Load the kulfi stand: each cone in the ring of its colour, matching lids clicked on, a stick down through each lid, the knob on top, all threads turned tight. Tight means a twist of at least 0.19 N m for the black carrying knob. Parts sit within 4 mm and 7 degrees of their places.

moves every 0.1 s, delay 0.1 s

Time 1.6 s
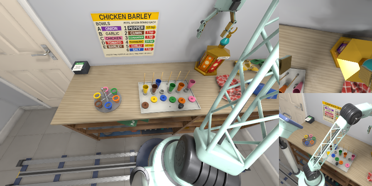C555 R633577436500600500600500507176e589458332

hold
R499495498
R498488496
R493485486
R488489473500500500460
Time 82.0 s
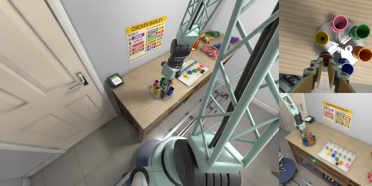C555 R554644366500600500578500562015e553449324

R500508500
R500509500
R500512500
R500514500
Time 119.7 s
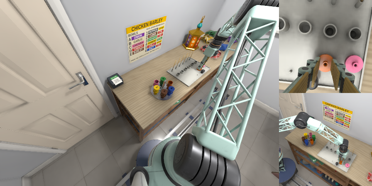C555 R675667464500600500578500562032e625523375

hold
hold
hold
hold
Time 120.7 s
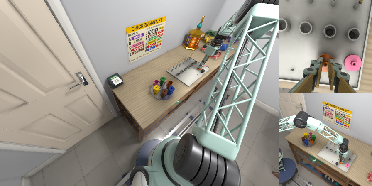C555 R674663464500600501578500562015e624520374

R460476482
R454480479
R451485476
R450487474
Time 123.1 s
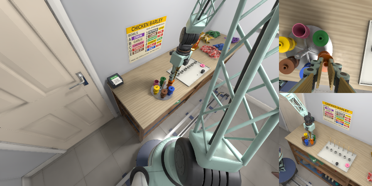C555 R572640393501600501578499562015e564454332

hold
hold
R500505500
R500511500
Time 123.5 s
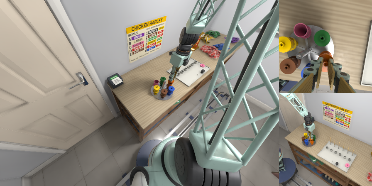C555 R572640392500600500578500562015e564454332

R500512501
R500510500
R500508500
R500508500
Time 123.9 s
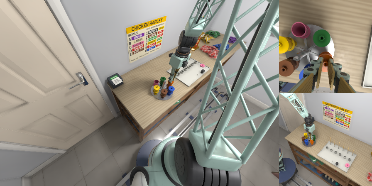C555 R572645392500600499578500562015e564457336

R500509500
R500511500
R500514500
R500517500
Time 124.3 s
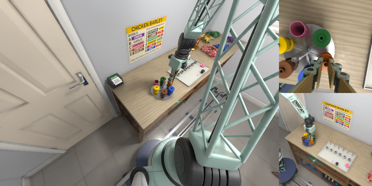C555 R572647392500600500578500562015e565458338

R500517500
R500515500
R500511500
R500507500
R500504500
R500501500
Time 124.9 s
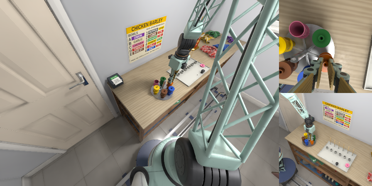C555 R572648392500600500578500562015e565458338

hold
R500501500
hold
hold
R500500500500500500513
R500499500
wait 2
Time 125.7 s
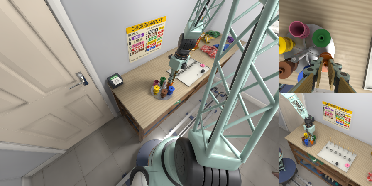C555 R572647392500600500578500562018e565458338

hold
hold
hold
R500492500
R502483502
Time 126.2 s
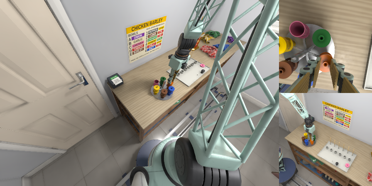C555 R572647392500600500578500562028e565458338

R513479509
R526483519500500500504
R537490527
R543495531
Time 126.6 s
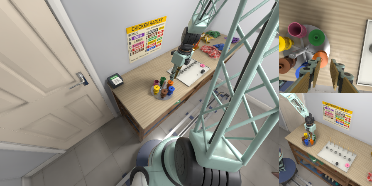C555 R577640396500600500578500563028e567455333

R545501532
R546504532
R546505533
R546506533
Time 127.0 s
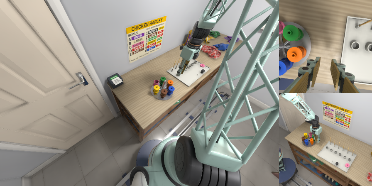C555 R596639410499600499578502562032e578461340

R545506533
R545507532
R546508533
R545508533
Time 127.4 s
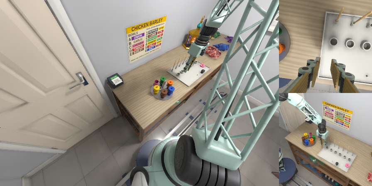C555 R612640422498600499578502562032e589471348

R545508533
R545509532
R545510532
R545510533
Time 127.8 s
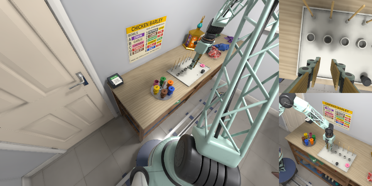C555 R634644438499600498578502562032e600483357

R545510533
R545510533
R545510533
R545511533
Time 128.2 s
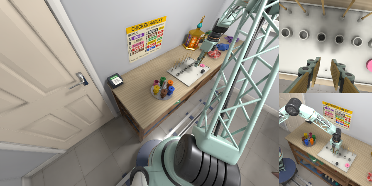C555 R653648452498600498578502562032e611497365

R544512532
R544512532
R544513532
R541514531
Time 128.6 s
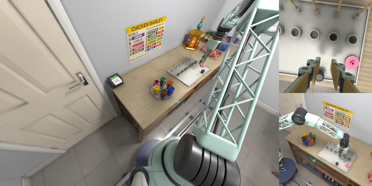C555 R672652465498600498578502562032e622517373

R535514526
R528514520
R518511514
R509510509
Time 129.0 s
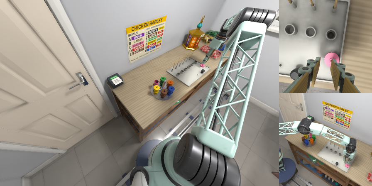C555 R687657476499600498578502562032e631540379

R503506505
R501502502
hold
hold
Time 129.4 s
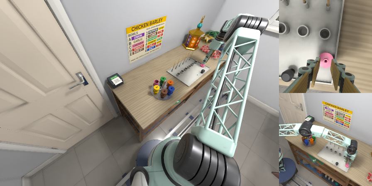C555 R690659478500600500578501562032e632545380

R500506501
R500512501
R500517500
R500516500
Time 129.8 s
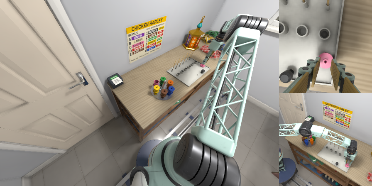C555 R690661479500600500578500562032e632546381

R501512500
R500508500
R500503500
hold
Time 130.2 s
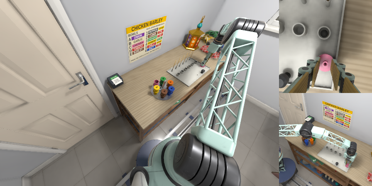C555 R690667479500600500578500562032e632548381

hold
R500500500500500500475
hold
R500500500
hold
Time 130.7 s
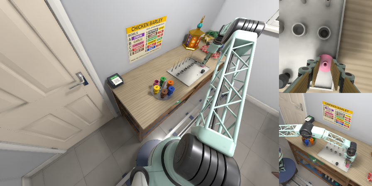C555 R690667479500600500578500562029e632549381

hold
hold
hold
hold
R500491500
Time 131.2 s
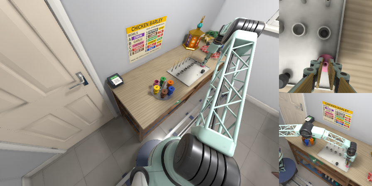C555 R690667479500600500578500562015e632549381

R497482499
R487473493
R475472486
R463474479
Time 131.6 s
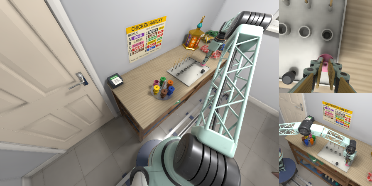C555 R686660477500600501578499562015e631541380

R456478475
R453483473
R452485473
R452488474
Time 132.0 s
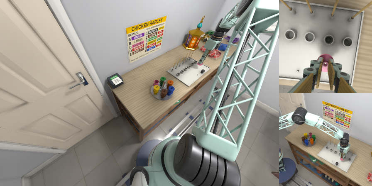C555 R668651466502600502578497562015e620514373

R452490474
R452490473
R451491473
R451491473
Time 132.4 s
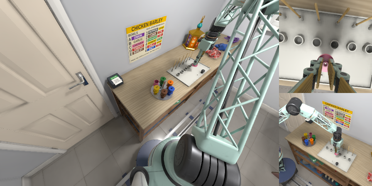C555 R647646454502600502578497562015e607496366

R451493473
R452493473
R452493474
R451494474
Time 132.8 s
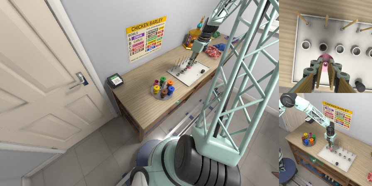C555 R628644444502600502578497562015e595482358

R451494473
R451494473
R451494473
R451495474
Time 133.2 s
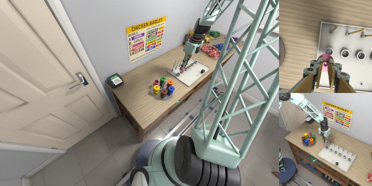C555 R605640431502600502578498562015e583472351

R451495474
R451495474
R451496474
R451497474
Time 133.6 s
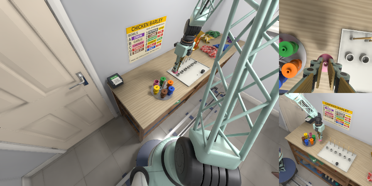C555 R586639420502600501578498562015e571464344

R451497473
R451497474
R450498474
R452499475
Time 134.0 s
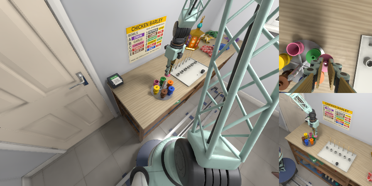C555 R563637407502600501578498562015e559457337

R454501476
R461503480
R469506484
R480508490
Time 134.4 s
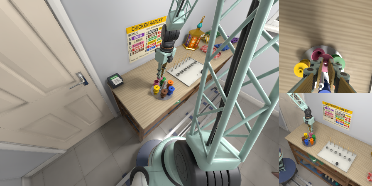C555 R545637397502600501578498562015e548454332

R489508495
R496505499
R499502501
hold
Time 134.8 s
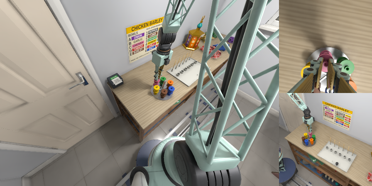C555 R540640394500600500578500562015e545455333

R500500501
hold
hold
R499505501
R499511501
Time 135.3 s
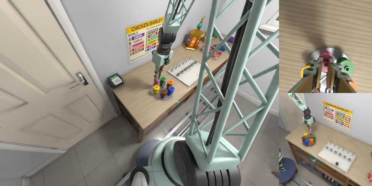C555 R540640394500600500578500562015e545455333

R500513501
R500510500
R500508500
R500508500
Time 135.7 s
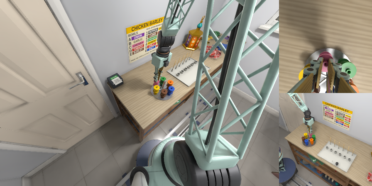C555 R540645395500600500578500562015e545457337

R500509500
R500511500
R500514499
R500517499
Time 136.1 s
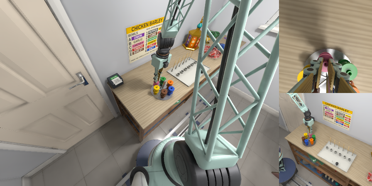C555 R540647395500600500578500562015e545459339

R500517499
hold
R500511500
R500507500
R500504500
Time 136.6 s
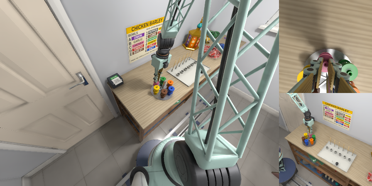C555 R540648395500600500578500562015e545459340

R500501499
hold
hold
R500501500
hold
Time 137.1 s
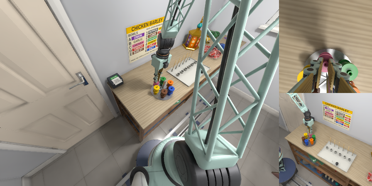C555 R540647395500600500578500562015e545459339

R500501500499500500513
R500500500
R500499500500500500500
hold
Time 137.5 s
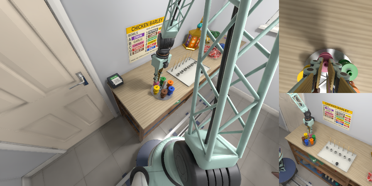C555 R540647395500600500578500562018e545459339

hold
hold
hold
R500492500
R502484501
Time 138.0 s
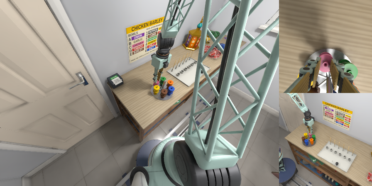C555 R540647395500600500578500562028e545459339

R508477508
R516477519
R526480529
R532484535500500500494
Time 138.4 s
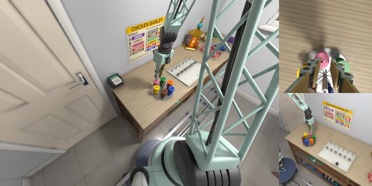C555 R543639398500600500578500563028e547455334

R535488539
R535491539500500499500
R535493539
R535494539
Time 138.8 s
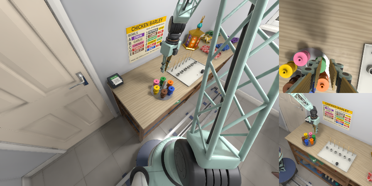C555 R557633414499600499578501563022e556458339

R536494539
R535494540
R535495540
R535495539
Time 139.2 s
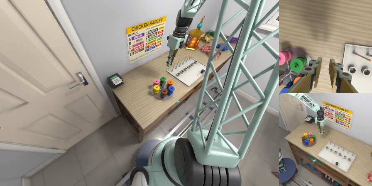C555 R572630431499600498578502563022e564464346

R534497537
R532498535
R527499530
R521500524
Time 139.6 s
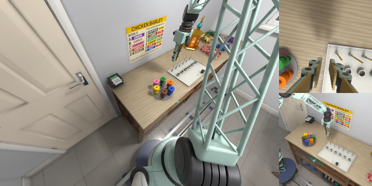C555 R587628447499600498578502563022e571472355

R514502516
R508504509
R503503504
hold
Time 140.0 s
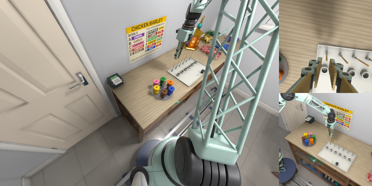C555 R593628454500600499578501563022e575477359

R500499500
hold
R500500500
hold
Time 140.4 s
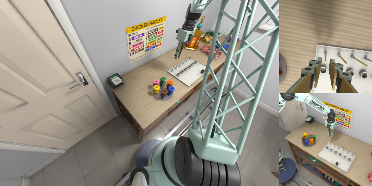C555 R594628455500600500578500563022e575477359

R500505500
R500513500
R500520500
R500524500
